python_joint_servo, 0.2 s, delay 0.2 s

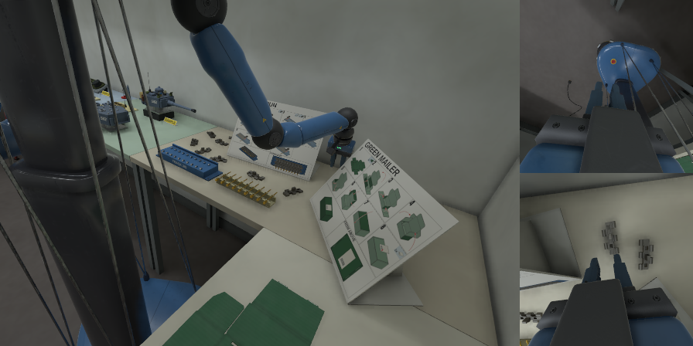R joints 58 27 74 9 -86 -32, 419 -683 93, 28 -14 -95, -42 -91 1, 28. L joints 2 -42 143 0 -101 -2, 185 220 89, 0 0 -100, 0 -100 0, 17. Torso joints 719. Base. Camera -538 -395 547, 87 3 -49, 8 -99 9
right.servo_j([1.005, 0.477, 1.295, 0.162, -1.503, -0.565])
right.gripper.move(0.028)
left.servo_j([0.043, -0.729, 2.491, 0.001, -1.763, -0.043])
left.gripper.move(0.017)
torso.move(0.719)
base.move(0.000, 0.000, 0.000)

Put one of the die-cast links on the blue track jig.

right.servo_j([0.993, 0.622, 0.947, 0.180, -1.270, -0.550])
left.servo_j([0.046, -0.729, 2.491, 0.001, -1.763, -0.046])
